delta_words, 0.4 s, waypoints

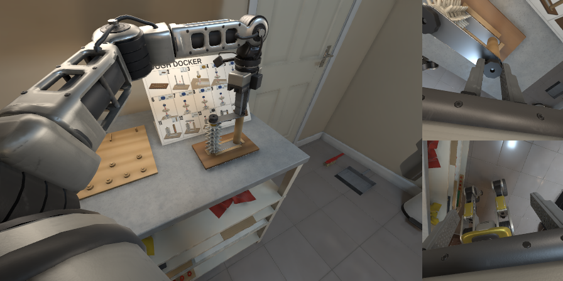R 260 125 73, 0 100 0, 82 0 -57, 110. L 97 251 463, 0 100 0, 62 0 79, 25. Base. Head 35 40. Camera 413, 0 64 77, 100 0 0

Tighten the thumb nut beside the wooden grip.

R right 0 L left 1 down 1 cw 29 close 8 B500500500
